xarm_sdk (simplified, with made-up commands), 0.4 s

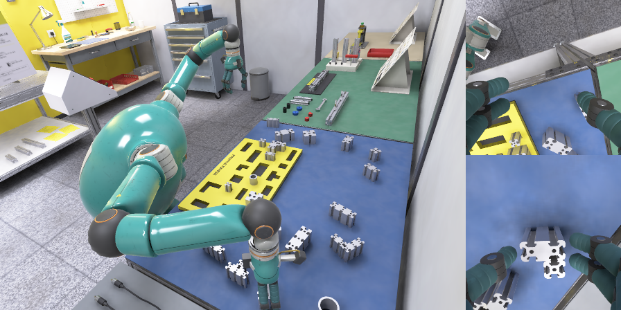R 370 -602 39, 0 -1 -100, -7 -100 1, 51, tips 0 -35 145, 12 33 147, -12 34 147. L 422 286 210, -1 0 -100, 84 54 -1, 67, tips 0 43 145, 12 -41 147, -12 -41 147. Base. Camera 317 -961 655, 3 84 -55, 99 -11 -11
right.set_servo_cartesian([370.0, -602.1, 38.5, 179.6, -0.2, -4.0])
right.set_gripper_position(347)
right.move_thumb(0.0, -35.1, 145.5)
right.move_index(11.5, 33.4, 146.6)
right.move_middle(-11.5, 33.5, 146.8)
left.set_servo_cartesian([421.6, 285.9, 210.0, -179.6, 0.0, 122.7])
left.set_gripper_position(450)
left.move_thumb(0.0, 42.6, 145.5)
left.move_index(11.5, -41.4, 146.5)
left.move_middle(-11.5, -41.2, 146.5)
base.move(0.0, 0.0, 0.0)

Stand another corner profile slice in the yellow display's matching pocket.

right.set_servo_cartesian([370.1, -602.3, 39.1, 179.6, -0.3, -4.0])
right.set_gripper_position(265)
right.move_thumb(0.0, -26.5, 144.5)
right.move_index(11.5, 27.0, 145.7)
right.move_middle(-11.5, 25.9, 145.9)
left.set_servo_cartesian([421.5, 285.6, 210.3, -179.6, 0.0, 122.7])
left.set_gripper_position(452)
left.move_thumb(0.0, 43.3, 145.4)
left.move_index(11.5, -41.7, 146.5)
left.move_middle(-11.5, -41.8, 146.5)
base.move(0.1, 0.2, 0.0)
